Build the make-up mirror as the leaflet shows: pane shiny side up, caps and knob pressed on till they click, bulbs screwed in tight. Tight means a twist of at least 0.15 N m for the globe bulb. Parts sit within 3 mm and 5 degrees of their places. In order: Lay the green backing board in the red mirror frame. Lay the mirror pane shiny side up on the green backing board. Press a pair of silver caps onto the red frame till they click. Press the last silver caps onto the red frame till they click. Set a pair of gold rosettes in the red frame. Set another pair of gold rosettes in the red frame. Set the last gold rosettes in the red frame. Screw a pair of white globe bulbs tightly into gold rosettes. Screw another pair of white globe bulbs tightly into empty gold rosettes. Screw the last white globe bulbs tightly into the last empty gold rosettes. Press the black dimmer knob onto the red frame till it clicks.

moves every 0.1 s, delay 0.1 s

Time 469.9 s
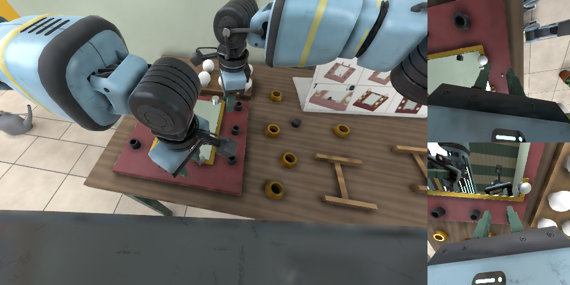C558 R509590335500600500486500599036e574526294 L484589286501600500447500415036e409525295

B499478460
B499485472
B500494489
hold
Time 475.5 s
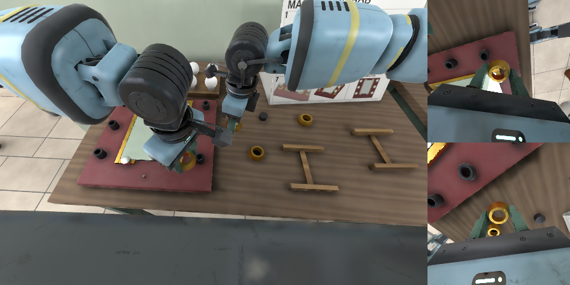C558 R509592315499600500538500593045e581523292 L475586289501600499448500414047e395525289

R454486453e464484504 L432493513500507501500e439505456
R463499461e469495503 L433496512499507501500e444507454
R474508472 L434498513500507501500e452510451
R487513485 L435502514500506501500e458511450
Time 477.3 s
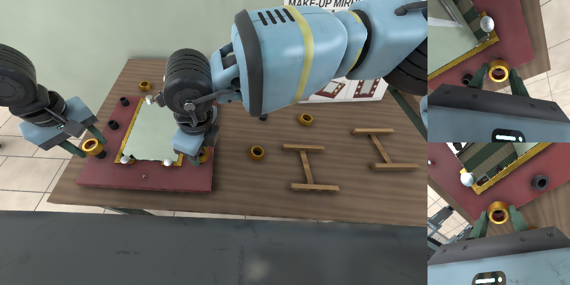C558 R489593294500600499538501593045e565522294 L419593299500600500433500426047e360534251

R499505500 L501506499
R500507500 L501508500
R500509500 L500510500
R500510500 L500511500
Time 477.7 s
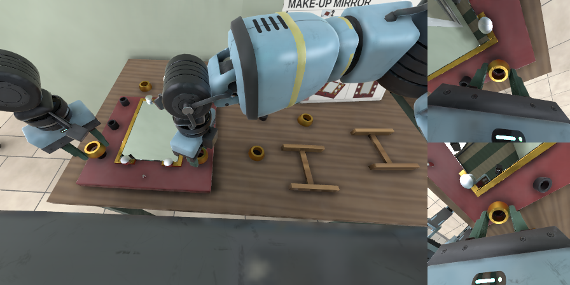C558 R489595294500600499538501593045e565523295 L419596299500600500433500426047e360535251

R500510500 L500510500
R500510500 L500510500
R500510500 L500510500
hold
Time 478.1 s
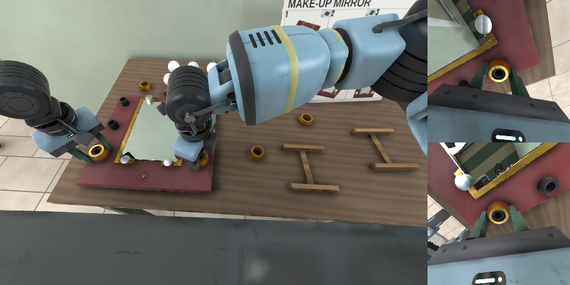C558 R489600294500600499538501593045e564526295 L419600299500600500433500426047e360537252

hold
R500501500 L500501500
hold
R500501500500500500514 L500501500500500500513
hold
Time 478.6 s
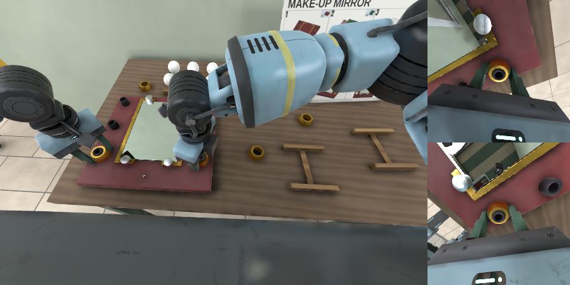C558 R489601294500600499538501593047e564526295 L419601299500600500433500426048e360537252

hold
hold
R500498500 L500499500
R500491500 L500491500
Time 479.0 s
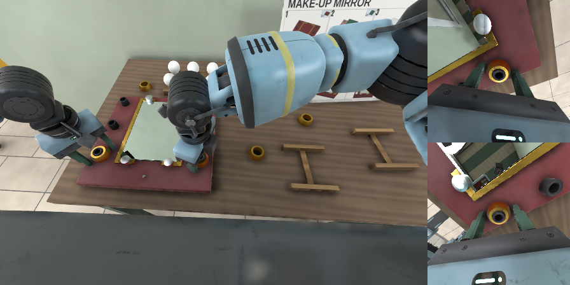C558 R489601294500600499538501593059e564526295 L419601299500600500433500426060e360537252

R503482502500501500507 L504481500500499500507
R521476510500504500500 L523476501500496500500
R541475519500507500500 L545476502500492500500e520486537
R556481526500509500500 L562482503500489500500e533484551
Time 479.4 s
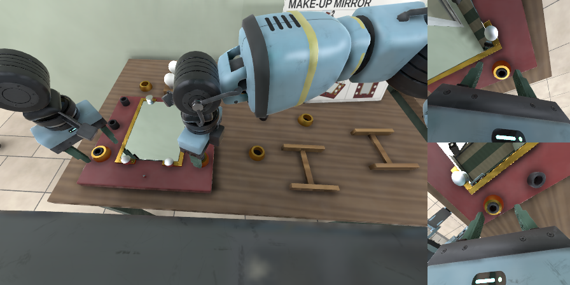C558 R498591298500600500543500590066e574521293 L429592299501600500437501422067e364533259

R562488529500510500500 L568488504500488500500
R564493530500511500500e554497482 L570493503500487500500
R566496530500511500500e550497479 L571495503500487499500
R566499530500511500500 L572497503500487499500
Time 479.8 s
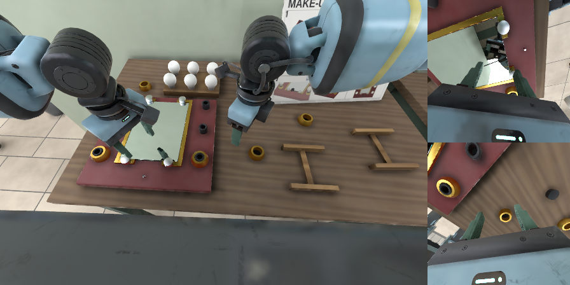C558 R524588311499600500556501583066e597520286 L458588301500600500453500412067e385528282

R566501530499512500500 L572499503500487499500
R565501530500512499500 L572500503500487499500e568498532
R565504530500511499500 L571502503500487499500e570498525
R564507530500511500500e524508482 L570503503501487500500e569498517
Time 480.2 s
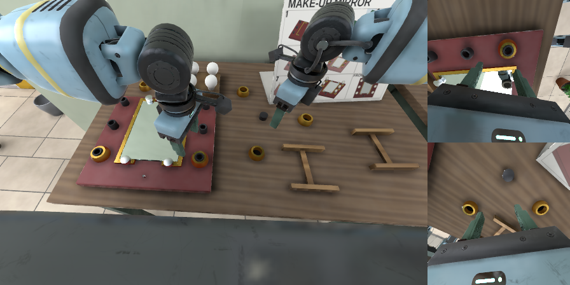C558 R552588324499600499570501572066e613523276 L489587302501600499471499404067e414526296

R562511529500511500500e518508486 L571504503501487500500e569500511
R550516523500508499500e511508491 L571507504501488499500e570505505
R536521516500506499500 L568512504500488499500e566511500
R518518509 L555516503500490499500e554512496
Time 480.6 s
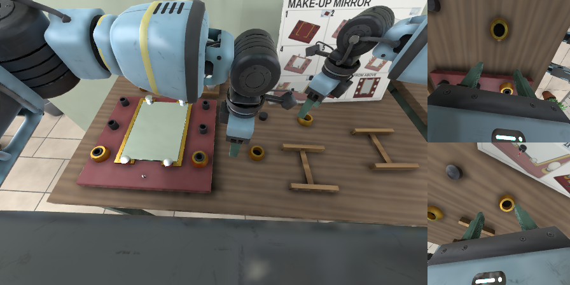C558 R574594335499600499578501562066e619527272 L520590304500600499489499401067e444528299

R506515503 L539519502501493499500e539513495
R499506501 L520517503501496499500e520508496
R499504499 L506515502e506509499
L499508503e499503500
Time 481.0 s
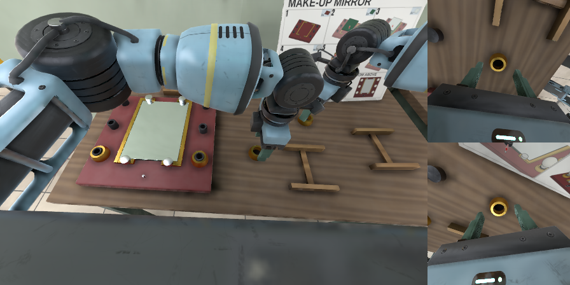C558 R576599336499600500579501562066e619529273 L531598305501600500496500400067e455533298

Le498504501
hold
hold
hold
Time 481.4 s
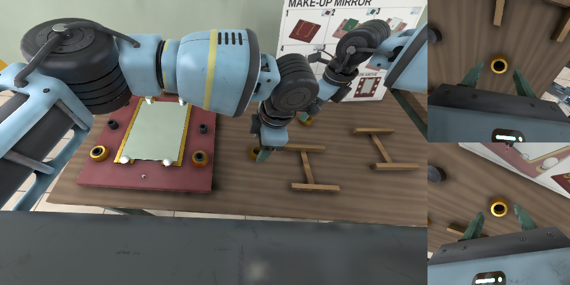C558 R575598335499600500579501562066e619528272 L530598305501600500496500400067e455533298

L500500500
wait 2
R500506500 L500506500
R500512499500500500493 L500512499500500500493
R501516499 L501516500
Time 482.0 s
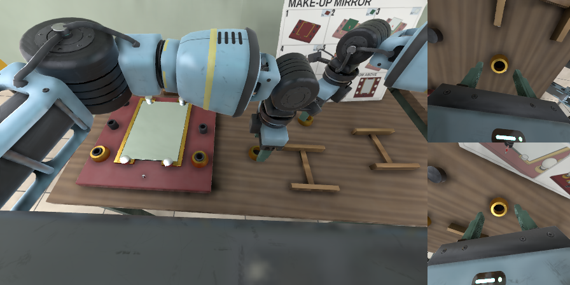C558 R576600335499600499579501562066e619530273 L530600305501600500496500400067e455535298

R501515499 L501515500
R501513499 L500513500
R500509500 L500509500
L500504500
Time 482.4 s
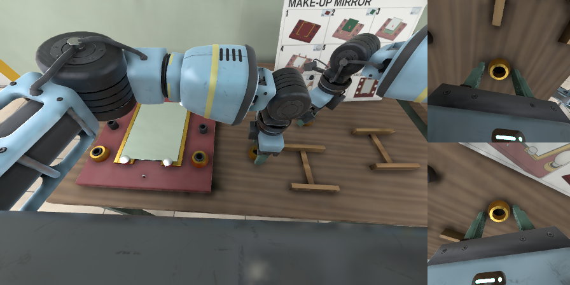C558 R576606335499600500579501562059e619532273 L530606305501600500496500400060e456538298

hold
R500500500500500500460 L500500500500500500460
R500500500500500500460 L500500500500500500460
R500500500500500500460 L500500500500500500460
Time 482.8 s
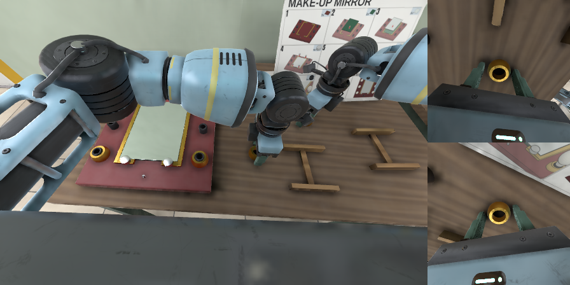C558 R576606335499600500579501562050e619532273 L530607305501600500496500400053e456538298

R500500499500500500490 L500500500500500500460
R500500499500500500490 L500500500500500500490
R500500500500500500490 L500500500500500500490
L500500500500500500490
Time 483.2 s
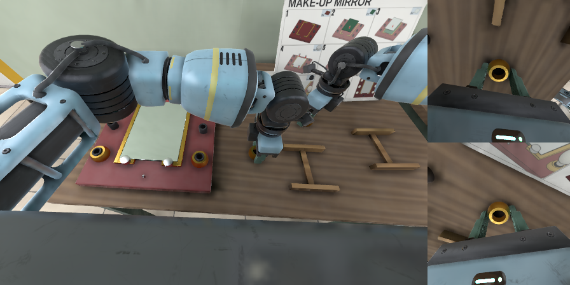C558 R576606335499600500579501562047e619532273 L530607305501600500496500400047e456538298

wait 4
R500493500 L500493500
R498485498 L498484500
R491477486 L491472500e490482502
R482475473 L482466501e481477503
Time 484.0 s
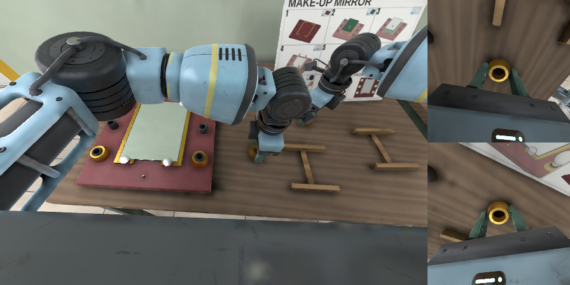C558 R575602334499600500579501562047e620530271 L530602305501600500496500400047e453535298

R475480462 L473468501e472478503
R471488456 L469476501
R470494455 L474485502
R474498459 L483494501
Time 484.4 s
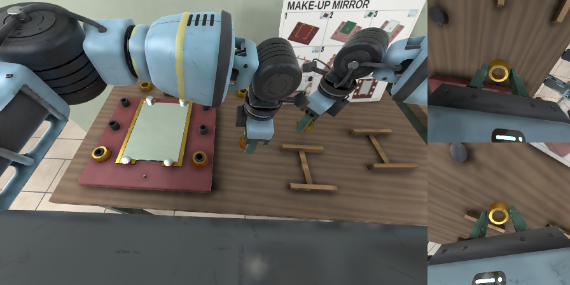C558 R564597318500600500579500562047e623527268 L519592306501600500496500400047e442530300

R481500470 L492497501
R489502482
R494502492
R498501498
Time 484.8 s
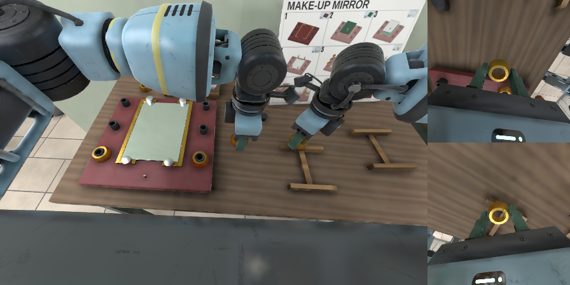C558 R557597306500600500579501562047e623527268 L515591306501600500496500400047e440529300

hold
hold
B501501501
B509504508
B522509521
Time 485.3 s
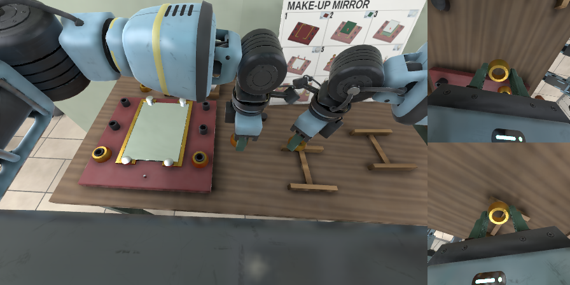C558 R557597306499600499579501562047e622527270 L515591306501600500496500400047e439529301

B536515534
B545520542
B547521543
B541518538
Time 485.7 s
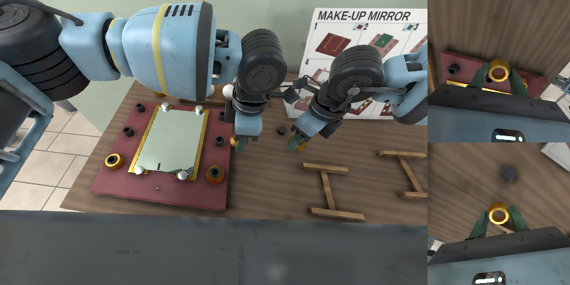C558 R557597306499600499579501562047e621527272 L515591306501600500496500400047e437529301

B529512526
B513505512
hold
hold
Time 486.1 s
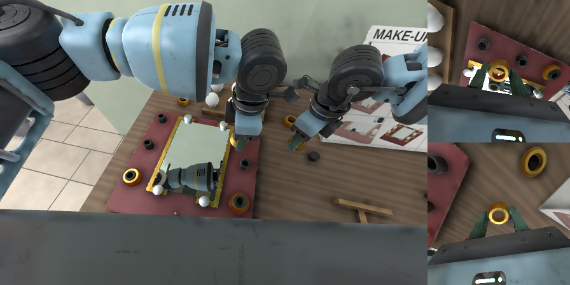C559 R557597306500600499579501562047e624527267 L516591306501600499496499400047e440529299

hold
hold
hold
hold
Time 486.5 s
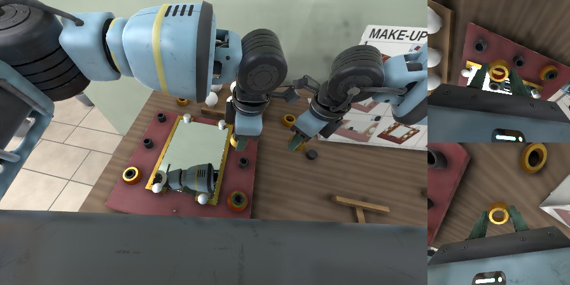C558 R557597306499600499579501562047e623527268 L515591306501600500496500400047e440529300

hold
R491493496500495500500 L489498500500498500500
R478486492500489500500 L476496501500495500500
R460481486500480500500 L459494503500490500500
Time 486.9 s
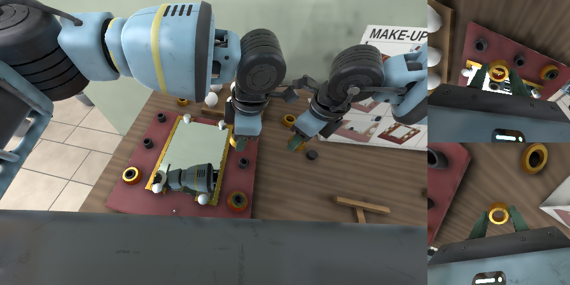C558 R554595305499600499575501566047e621526270 L512590306501600500498500400047e434529300

R445481481500473500500 L446492503500487500500e447492494
R438485477500469500500 L438492503500486500500
R438491477500468500500 L436493503500486500500
R449503480500474500500 L436496503499485501500
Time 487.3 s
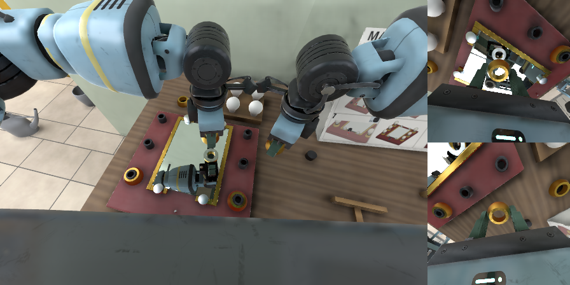C558 R531590297500600499543500590047e604523283 L489589307502600500517500401047e410528296

R463509486500481501500 L437495504500485501500e443497476
R481513493500490501500e483504509 L438499503500486501500e446498472
R494513498 L440503502500486501500e449503469
R499507500 L452509502500489500500e462507473
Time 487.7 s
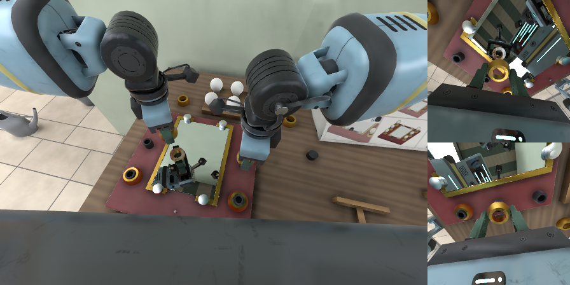C558 R518592291500600500521500598047e594522288 L462586308501600500538500408047e386527283

L468516501499493500500
L483517501499496501500
R501500501 L495514501
L500508500
